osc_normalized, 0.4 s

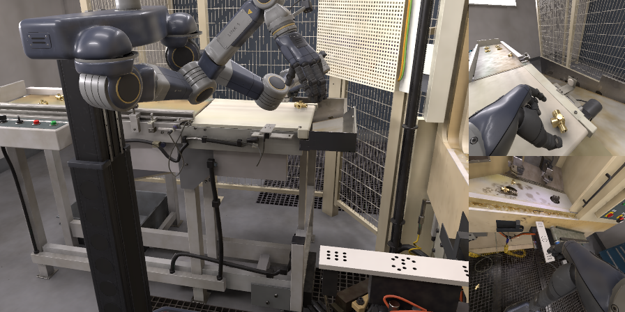R 469 39 1238, -2 18 -98, 77 -63 -13, 96, tips 15 -12 123, 21 106 124, 4 106 125, -13 107 122, -28 104 102. L 388 726 1042, 10 56 -82, 95 -29 -9, 56, tips 15 1 125, 15 -95 126, 6 -44 74, -10 -40 66, -21 -39 60. Camera 556 -975 1480, -24 89 -39, 97 25 -3

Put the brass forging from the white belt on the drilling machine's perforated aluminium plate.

[0.000, 0.000, 0.000, 0.000, 0.000, 0.000, -1.00, 0.000, 0.000, 0.000, 0.000, 0.000, 0.000, 0.000, 0.000, 0.000, 0.000, 0.000, 0.000, 0.000, 0.000, 0.000, -0.002, 0.012, -0.014, 0.014, -0.003, 0.007, -0.16, 0.000, 0.000, 0.000, 0.000, 0.000, 0.000, 0.000, 0.000, 0.000, 0.000, 0.000, 0.000, 0.000, 0.000, 0.000]
